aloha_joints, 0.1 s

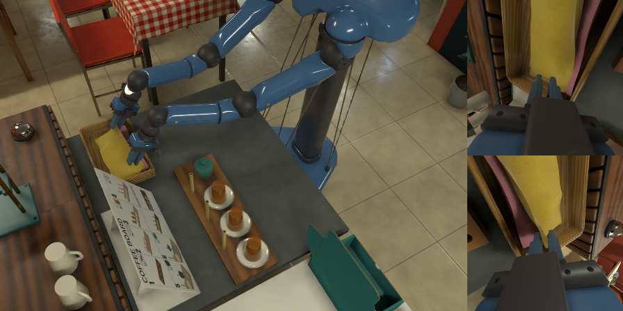R joints -9 53 50 -5 -70 -81, 826 -122 862, 55 0 -84, 84 0 55, 16. L joints -13 56 45 -8 -68 -76, 826 74 862, 55 1 -84, -84 -1 -55, 16. Torso joints 537. Base. Camera 949 1028 2130, -30 -51 -81, -88 47 3
[-0.225, 0.975, 0.779, -0.137, -1.192, -1.325, 0.17, -0.149, 0.931, 0.868, -0.086, -1.226, -1.417, 0.17, 0.537, 0.000, 0.000, 0.000]

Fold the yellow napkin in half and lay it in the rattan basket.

[-0.226, 0.956, 0.847, -0.135, -1.240, -1.330, 0.19, -0.151, 0.916, 0.928, -0.086, -1.270, -1.420, 0.21, 0.537, 0.000, 0.000, 0.000]
